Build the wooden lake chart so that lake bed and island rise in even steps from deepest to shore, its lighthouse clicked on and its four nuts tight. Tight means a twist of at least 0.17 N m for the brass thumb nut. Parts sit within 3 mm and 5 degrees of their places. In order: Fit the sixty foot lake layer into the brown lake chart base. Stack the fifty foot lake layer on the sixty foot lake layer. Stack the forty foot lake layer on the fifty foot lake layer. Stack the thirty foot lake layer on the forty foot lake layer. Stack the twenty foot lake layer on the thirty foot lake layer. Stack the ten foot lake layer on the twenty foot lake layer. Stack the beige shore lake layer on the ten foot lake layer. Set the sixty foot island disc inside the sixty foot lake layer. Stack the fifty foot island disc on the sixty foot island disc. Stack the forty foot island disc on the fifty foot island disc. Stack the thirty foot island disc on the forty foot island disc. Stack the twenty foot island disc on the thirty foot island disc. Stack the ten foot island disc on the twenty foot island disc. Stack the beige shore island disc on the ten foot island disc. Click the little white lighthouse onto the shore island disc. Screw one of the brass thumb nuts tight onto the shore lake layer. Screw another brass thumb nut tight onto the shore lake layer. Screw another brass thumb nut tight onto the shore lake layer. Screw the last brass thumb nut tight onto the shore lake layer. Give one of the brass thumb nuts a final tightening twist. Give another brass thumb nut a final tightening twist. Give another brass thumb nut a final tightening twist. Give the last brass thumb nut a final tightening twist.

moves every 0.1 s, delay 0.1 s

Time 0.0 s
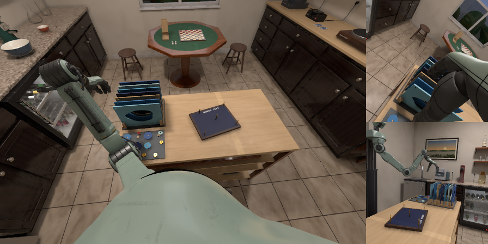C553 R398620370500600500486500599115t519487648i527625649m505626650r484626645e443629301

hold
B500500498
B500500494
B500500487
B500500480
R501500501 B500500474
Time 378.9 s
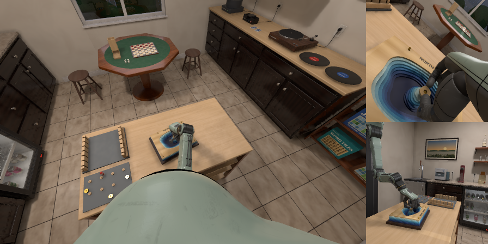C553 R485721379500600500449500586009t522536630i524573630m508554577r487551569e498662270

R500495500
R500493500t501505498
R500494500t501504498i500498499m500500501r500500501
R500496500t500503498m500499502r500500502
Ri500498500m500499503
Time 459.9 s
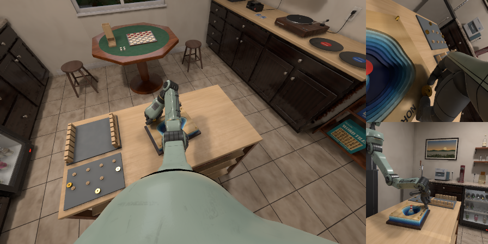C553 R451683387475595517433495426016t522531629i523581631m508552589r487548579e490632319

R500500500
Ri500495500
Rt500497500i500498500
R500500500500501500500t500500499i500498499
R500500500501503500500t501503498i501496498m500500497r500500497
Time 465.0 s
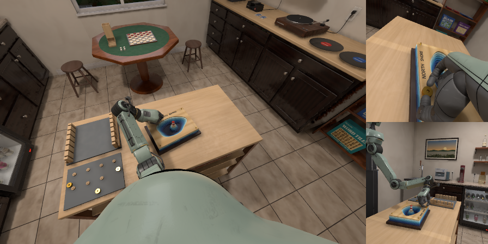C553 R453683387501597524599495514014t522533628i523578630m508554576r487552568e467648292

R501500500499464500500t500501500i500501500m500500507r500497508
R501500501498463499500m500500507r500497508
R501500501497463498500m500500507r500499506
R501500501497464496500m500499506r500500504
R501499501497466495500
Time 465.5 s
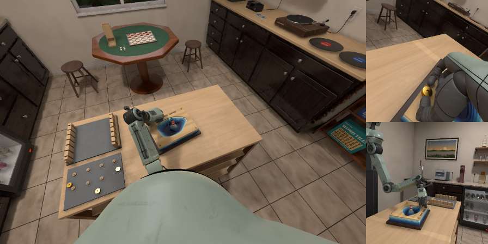C553 R453682387488598516568496573016t522532629i523581631m508554585r487548577e478657280

R501500501497466494500m500499502
R500500502498466493500
R500500501499467493500
R500500501499467494500
R500500501500466494500r500500501
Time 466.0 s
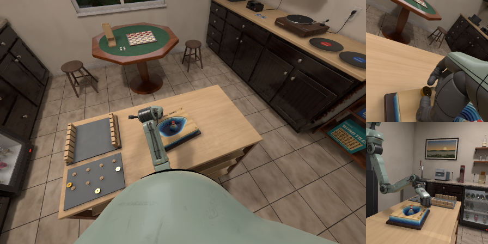C553 R453682387494600505509495599016t522532629i523581631m508552589r487549579e485659278

R500500501501466495500
R500500501501467496500
R500500501503467495500
R499500501505466494500
R499500500506466493500
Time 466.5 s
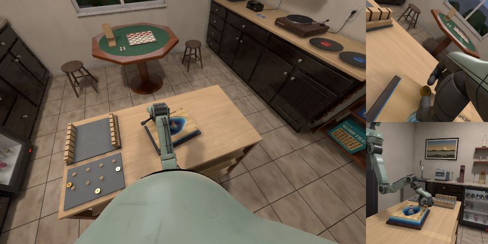C553 R453682387502600507447495585016t522532629i523581631m508552589r487549580e489658282

R499500499508466492500
R500500500510465493500
R500500500510465495500
R500500500510465497500
R500500500509464499500
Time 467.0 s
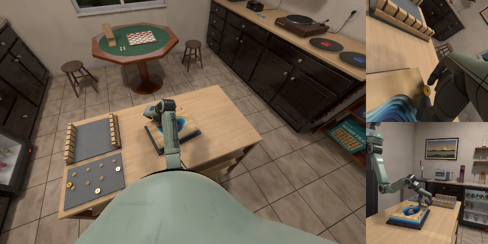C553 R453682388505596526406496533016t522532629i523581631m508552589r487549580e491655287

R500500500506463500500
R500500500503463500500
R500501500501465500500
R500501500499468499500
R500502500497471498500
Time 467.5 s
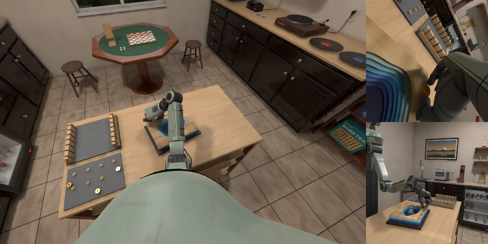C553 R452682388483593533406496465016t522532629i523581631m508552589r487549580e493648301

R500502501495473497500
R500502501496478497500
R499501500497486497500
R499500499498492498500
hold
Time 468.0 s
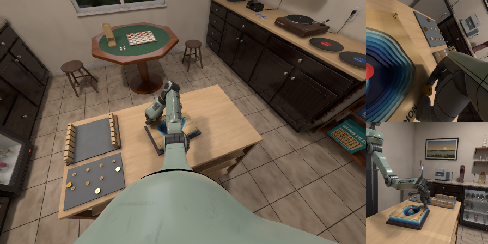C553 R452683388475595518430496428016t522532628i523581631m508552589r487549580e491633317

hold
hold
Rt500503500i500497500
R499500500500501500500t500505500i500495500
R499500499500502500500
Ri500495500
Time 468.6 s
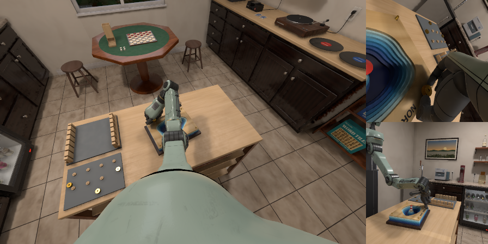C553 R451683388475596517432495427012t522534629i523578631m508552589r487549580e490632319

Rt500499499i500499499
Rt501501498i501497498m500500498r500500498
R500500500501503500500t501505498i501495497m500500496r500500496
R500500500502507501500t501507498i501494498
R501500500503514502500t501507498i501493498m500500496r500500496
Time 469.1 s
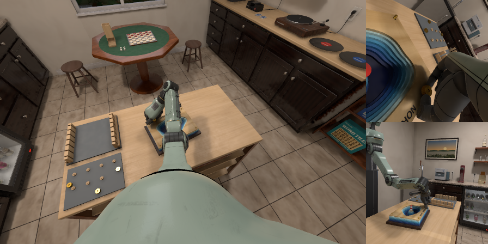C553 R451683387476595518430496429009t522535628i524575630m508552587r487549578e491633317

R501500500503521503500t501508498m500500496r500500497
R500500500503527503500m500500496r500500497
R500500500503530502500i501493497m500500496r500501497
R500500499502533501500m500500496r500501497
R500501500499535500500
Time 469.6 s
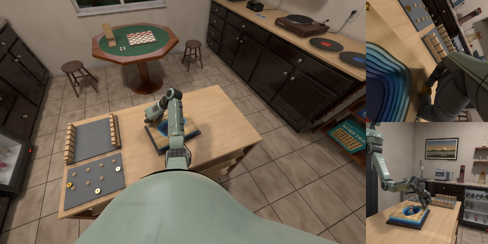C553 R452683388483593531407496463008t522536629i524574630m508552581r487549573e493647302

R500501500496536500500m500501497r500501497
R500501500493537500500
R500500500491536502500
R500500500491535503500m500501499r500501498
R501501500491535505500
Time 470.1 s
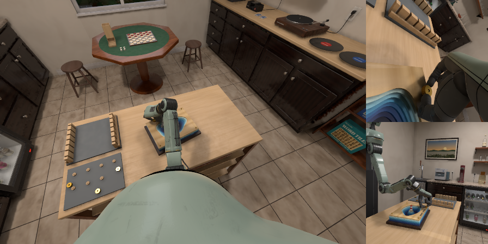C553 R453683388504597526405496531008t521536629i524574630m508553577r487551569e491655288

R501501500491534506500
R501501499492533507500
R500501499493533507500
R500501499495533506500
R500501499497534505500
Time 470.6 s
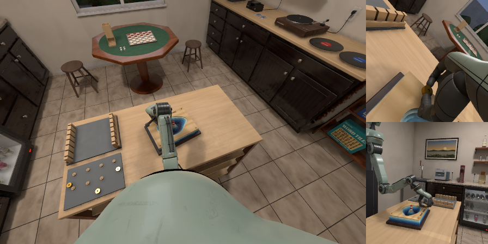C553 R453683387502600507443496582008t521536629i524574630m508554576r486552567e489658282

R500501498498534505500
R500501498499534505500
R500501498500533505500
R500501498501533506500
R499501498501534507500
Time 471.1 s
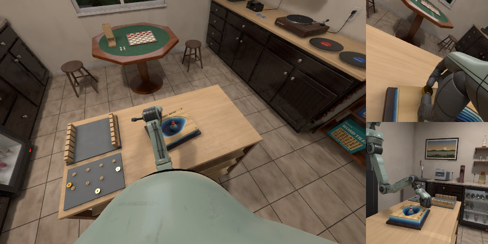C553 R453684387494600505505495600008t522537628i524574630m508554576r486552567e485659277

R499501498502534507500
R499501498503533506500
R498501498503534505500
R498501499503536504500
R498501499502537502500
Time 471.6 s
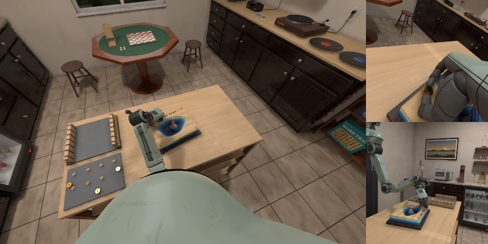C553 R453684387487598517564495577008t522537628i524575630m508554576r486552567e480658278

R497501499502538501500
R497501499501537500500
R498501499499535499500
R498500500498527499500
R499500500498518499500
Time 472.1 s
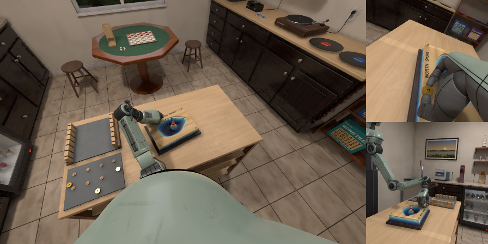C553 R453684387500597526598496518008t522537628i524575630m508554576r486552567e467649291

R499500500498510500500
hold
hold
R500499500t501505498i501495498
R500499500500499500500t500501500i500499500
